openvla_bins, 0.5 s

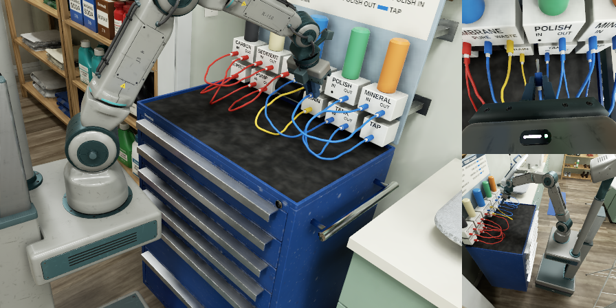R 235 -178 1204, 27 58 77, 72 41 -56, 14. Base. Camera 588, 8 -85 -51

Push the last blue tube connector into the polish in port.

138 129 139 128 135 134 1 128 128 128
